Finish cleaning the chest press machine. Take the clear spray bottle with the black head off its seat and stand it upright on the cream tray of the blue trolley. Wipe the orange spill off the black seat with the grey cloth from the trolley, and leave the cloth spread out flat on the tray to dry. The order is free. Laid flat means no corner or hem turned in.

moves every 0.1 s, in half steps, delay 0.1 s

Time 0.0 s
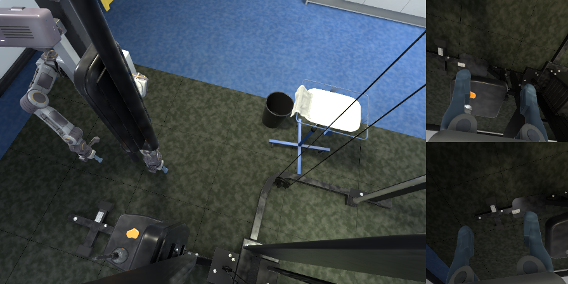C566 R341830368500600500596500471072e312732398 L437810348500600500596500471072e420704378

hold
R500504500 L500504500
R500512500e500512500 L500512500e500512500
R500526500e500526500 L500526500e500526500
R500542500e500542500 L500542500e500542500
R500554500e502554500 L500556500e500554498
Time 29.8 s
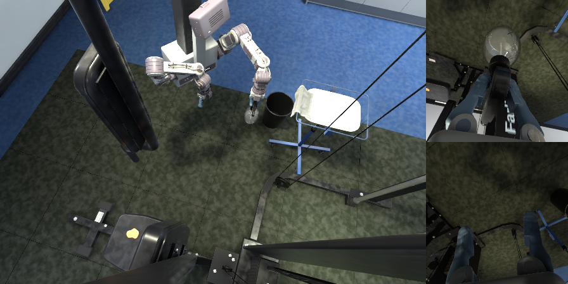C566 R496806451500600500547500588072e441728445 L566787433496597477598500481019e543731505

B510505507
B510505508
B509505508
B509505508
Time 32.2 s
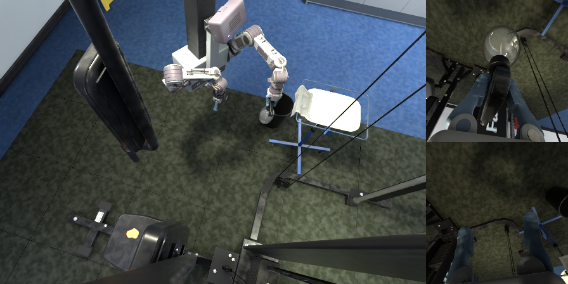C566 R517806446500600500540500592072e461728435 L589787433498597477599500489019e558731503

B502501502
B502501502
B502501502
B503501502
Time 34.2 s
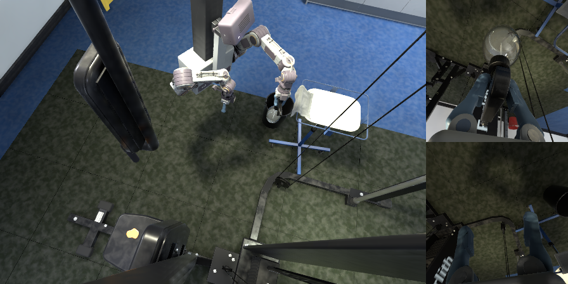C566 R528806444500600500536500593072e473728430 L600787434499597476600500494019e567731502

B505503504
B504502504
B504502503
B504502503
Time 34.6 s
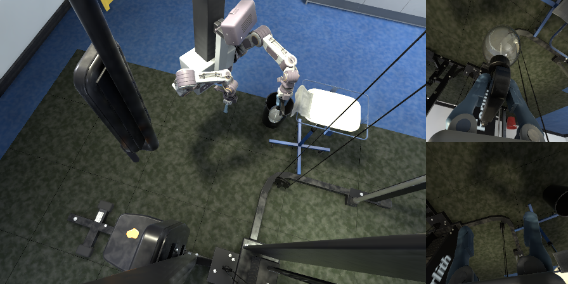C566 R531806443500600500535500594072e476728429 L603787435499597476600500495019e569731502

B505503504
B505503504
B504502503
B503501503
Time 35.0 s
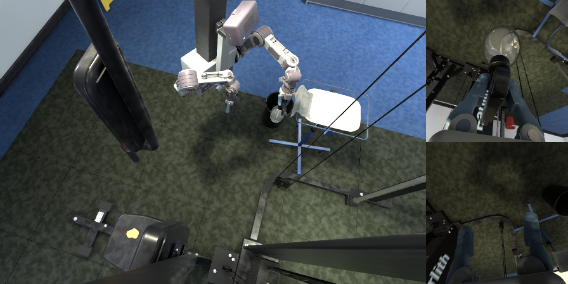C566 R534806443500600500534500594072e479728428 L606787435499597476600500496019e571731502

B503502503
B504502503
B504502502
B503501502
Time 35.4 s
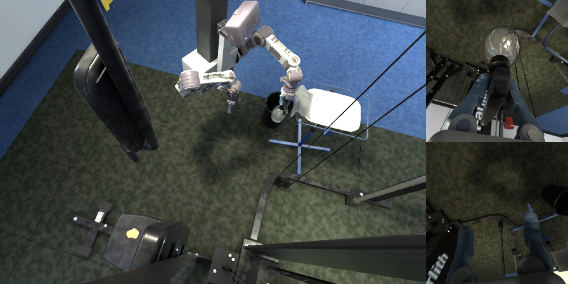C566 R536806443500600500533500594072e482728427 L608787435500597476600500497019e573731502

B502501502
B502501502
B502501502
B502501501
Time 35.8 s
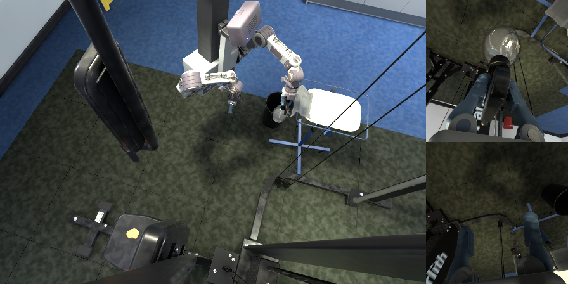C566 R537806442500600500532500595072e483728427 L609787436500597476600500498019e574731502

B501501501
B501501501
hold
hold
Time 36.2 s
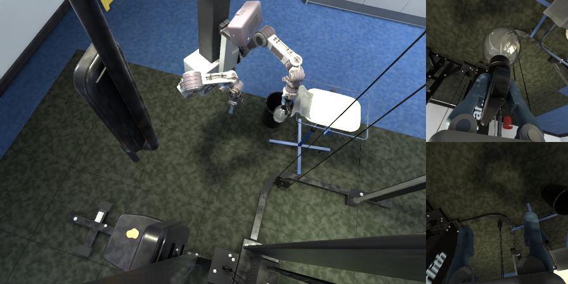C566 R538806442500600500532500595072e484728427 L610787436500597476600500498019e574731502

B503502503
B514507511
B527514522
B537520530
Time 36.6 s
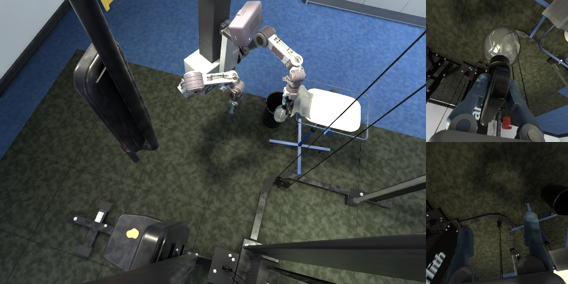C566 R542807442500600500530500595072e492728424 L614787437500597476600500500019e580731502

B540522532
B534519527
B521512517
hold
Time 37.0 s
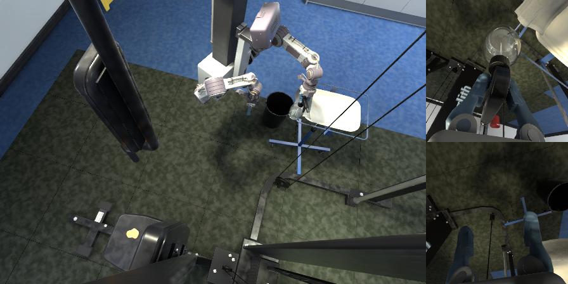C566 R568806440500600500521500598072e514728418 L640786441503597476600500509019e596731504

B500500501
B500499500
B502501502
B503502503
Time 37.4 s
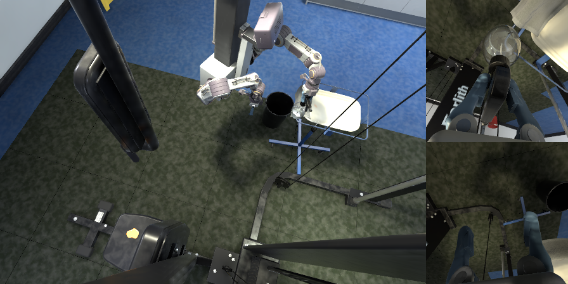C566 R567806440500600500521500598072e515728418 L639787442502597476600500509019e596731504

B504503504
B506503504
B507503505
B507503505
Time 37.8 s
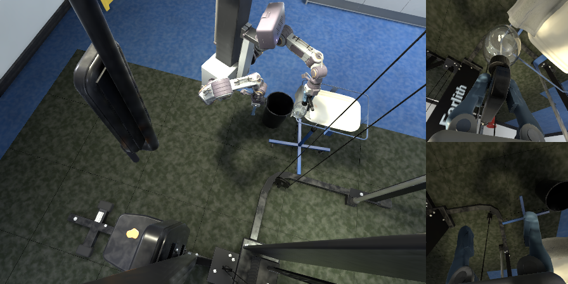C566 R569807440500600500520500598072e518728417 L642787443503597477599500510019e598731504

B507504506
B508504506
B508504507
B509505507
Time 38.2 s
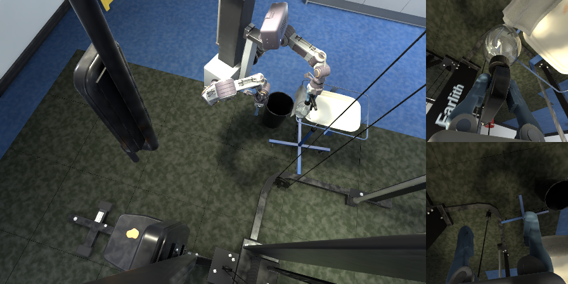C566 R574806440500600500518500598072e523728416 L647787444503597477599500512019e602731505

B509505507
B509505507
B510505508
B510505508
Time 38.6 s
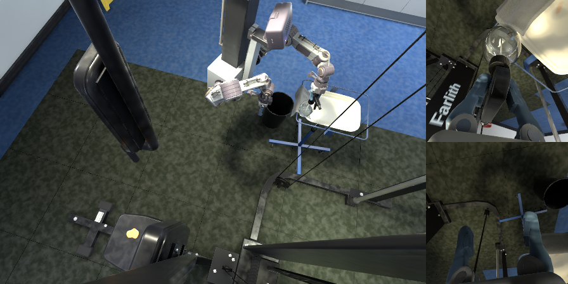C566 R580806440500600500516500599072e530728416 L653787446504597477599500515019e606731505

B510505508
B509505508
B509505507
B509505507
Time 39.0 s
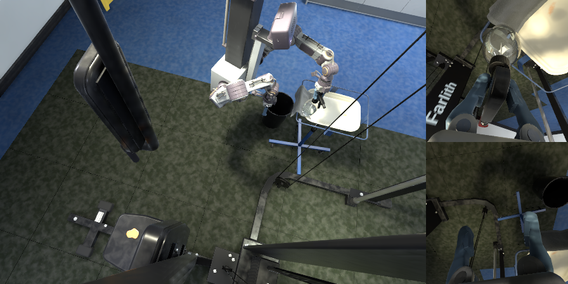C566 R586806440500600500513500599072e536728415 L659787448504597477599500517019e611731506

B508504507
B508504507
B507504506
B507504505
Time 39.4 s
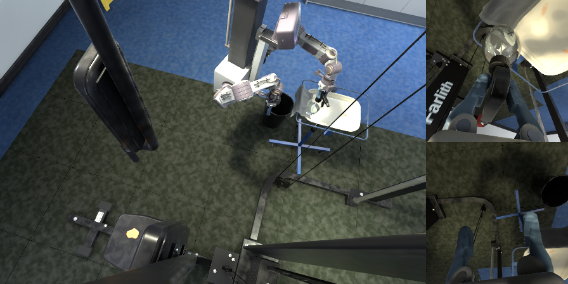C566 R591806441500600500511500599072e541728414 L663787449505597477598500519019e614731507

B506503505
B505503504
B505502504
B504502503
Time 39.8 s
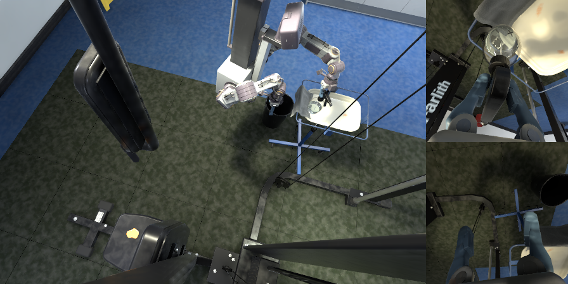C566 R595806441500600500510500600072e545728414 L667787451505597477598500520019e617731508

B503501502
hold
B501500501
hold
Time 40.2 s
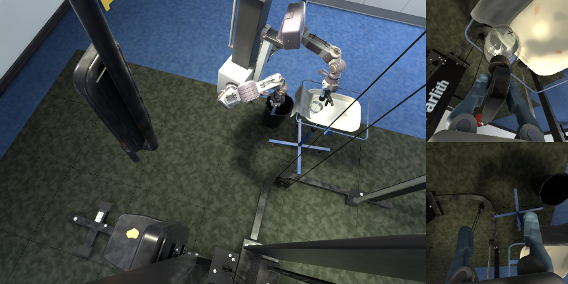C566 R596806441500600500510500600072e546728413 L668787451505597477598500521019e618731508

hold
hold
B501501501
B502501501
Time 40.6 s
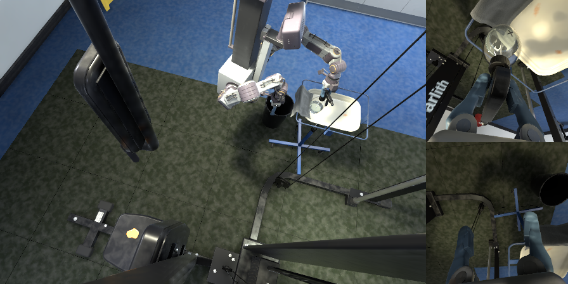C566 R596806441500600500509500600072e547728413 L668787451505597477598500521019e618731508

L502498500 B502501501
B502501502
B502502502
B502502502
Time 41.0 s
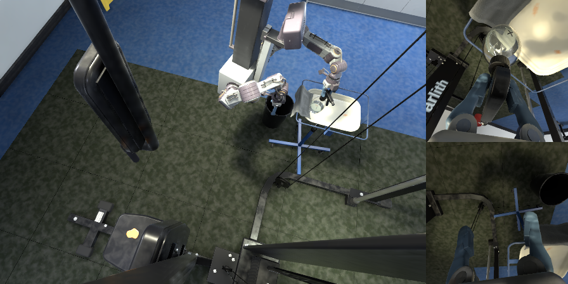C566 R597806441500600500509500600072e548728413 L669787452505597477598500521019e619731508

B503501502
B503501503
B503502503
B504502503
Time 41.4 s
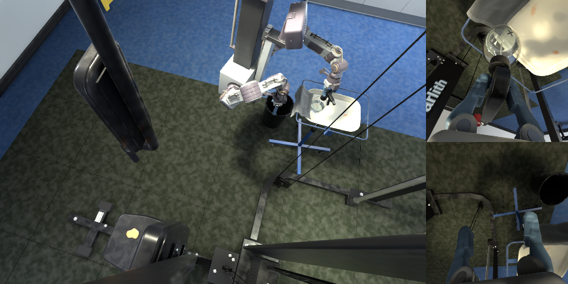C566 R599806441500600500508500600072e550728413 L671787452505597477598500522019e620731509

R500500502 B504502503
B504502503
B504502503
B504502503
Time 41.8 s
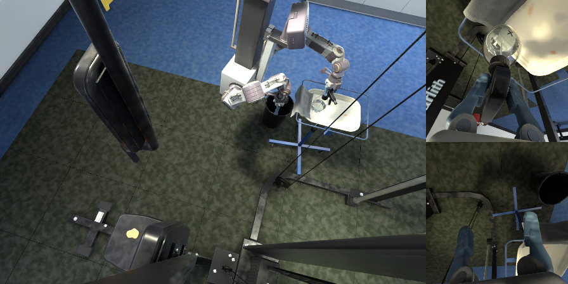C566 R601806442500600500507500600072e553728413 L673787453506597477597500523019e622731509

B505502504
B505503504
B505503504
B504503504
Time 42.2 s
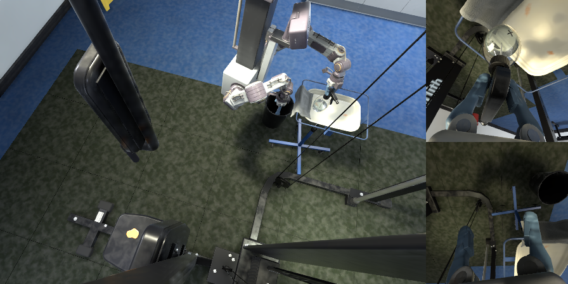C566 R605806442500600500506500600072e556728413 L676787455506597477597500524019e624731510

B505502504
B505502504
B505502504
B505503504
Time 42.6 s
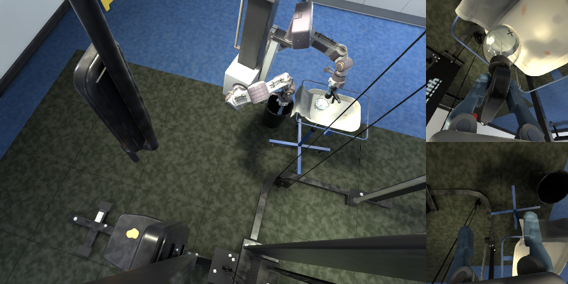C566 R608806442500600500505500600072e559728412 L679787456506597477597500525019e626731510

B505503504
B505503503
B504502503
B504502504
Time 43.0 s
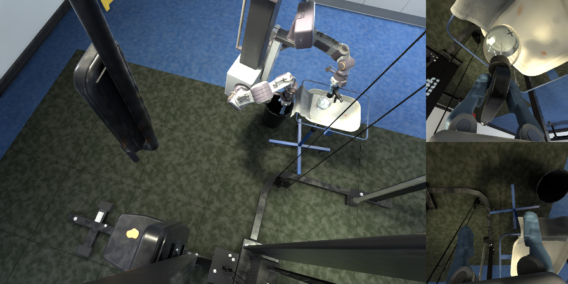C566 R610806443500600500504500600072e563728412 L681787457506597477597500526019e628731511

B504502504
B505502504
B505502503
B504502503
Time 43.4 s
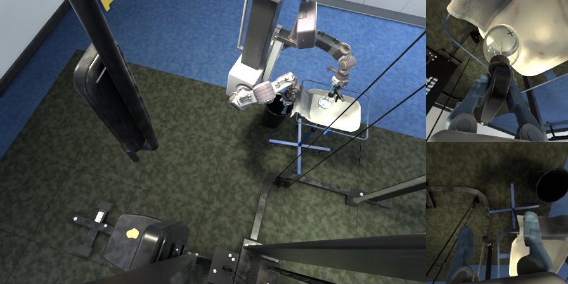C566 R613806443500600500503500600072e566728412 L684787458507597477596500527019e630731511

B503502503
B503502503
B504502503
B503502502
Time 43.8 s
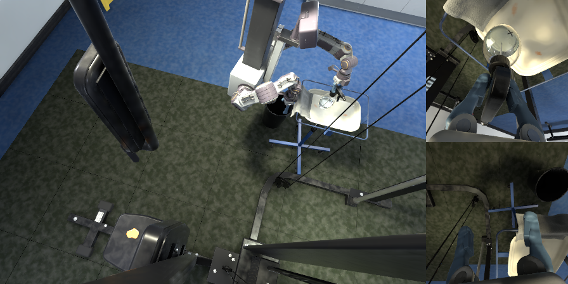C566 R615806444500600500502500600072e568728412 L686787459507597477596500528019e632731512

B503502502
B503501502
B502501502
B502501502
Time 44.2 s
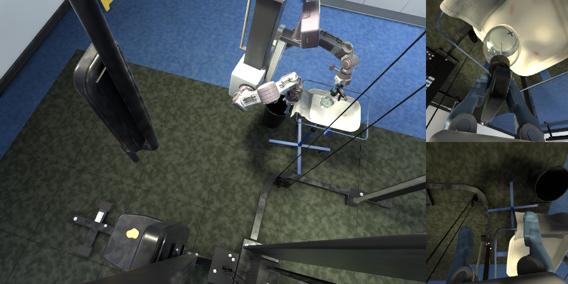C566 R617806444500600500501500600072e570728412 L688787460507597477596500529019e633731512

hold
B501501501
hold
B501500501
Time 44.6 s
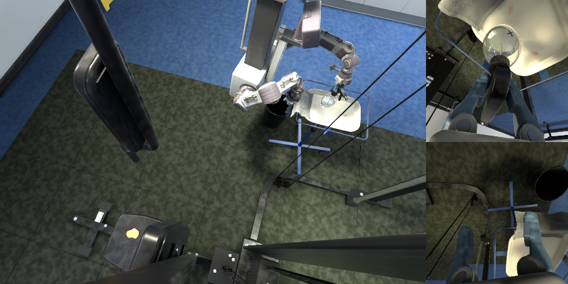C566 R618806444500600500501500600072e571728412 L688787460507597477596500529019e633731513

hold
B504502503
B514508511
B527515522
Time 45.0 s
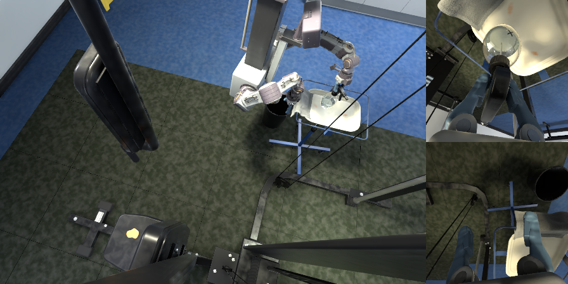C566 R620807445500600500499500600072e575728412 L690787462507597478595500530019e636731513

B539522532
B547526538
B551528541
B551528541
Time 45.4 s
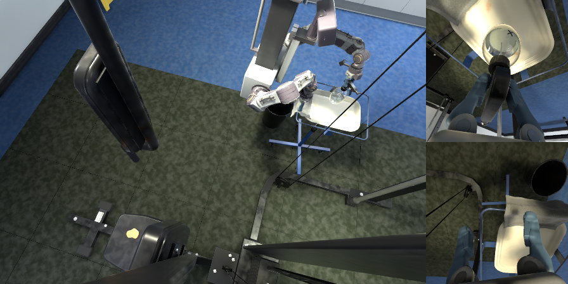C566 R644806450500600500490500600072e605728414 L712787474509597478592500539019e655731521

B546526538
B538522531
B526515522
B513507511
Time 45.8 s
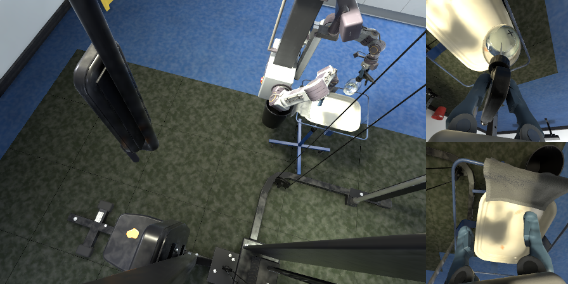C566 R671806460500600500479500598072e631728419 L737786491512597480587500549019e671731530

hold
hold
hold
hold
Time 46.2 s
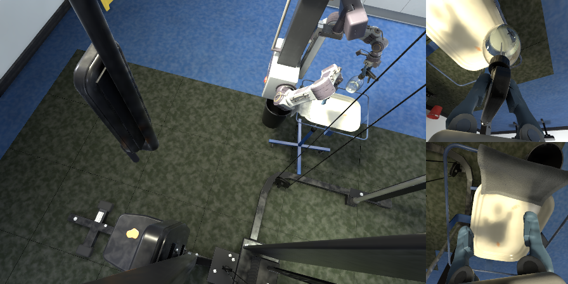C566 R671806460500600500479500598072e632728419 L736787491512597480587500549019e671731530

hold
hold
hold
hold
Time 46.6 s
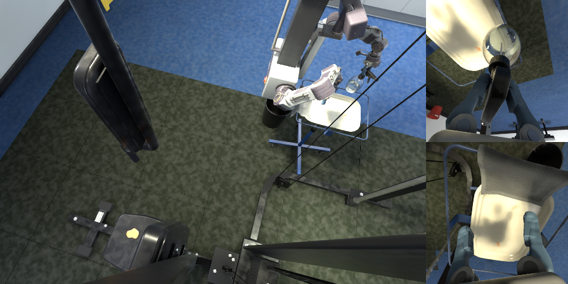C566 R671806460500600500479500598072e632728419 L737787492512597480587500549019e672731530

L501514476
L499530450
L499550420
L500562404
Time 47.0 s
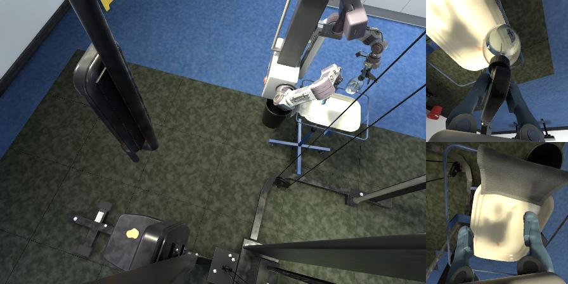C566 R671806460500600500479500598072e632728419 L737790487512597480587500549019e673734527

L507570411
L512572429
L519572453
L524570472
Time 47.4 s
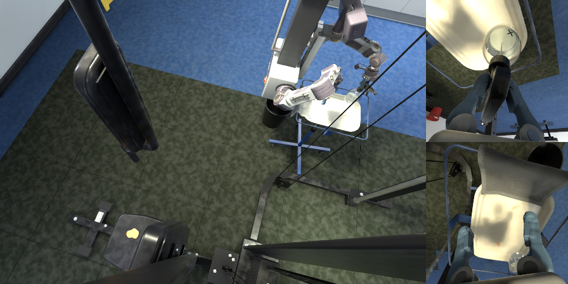C566 R671806460500600500479500598072e632728419 L738802473512597480587500549019e678742519

L523558487
L516544495
L508532498
L504524500
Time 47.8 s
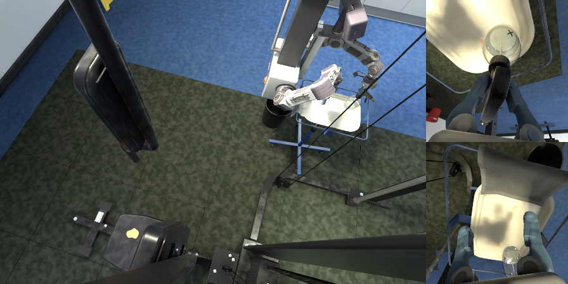C566 R671806460500600500479500598072e632728419 L741810471512597479587500550019e681747517

L502516500
hold
hold
hold
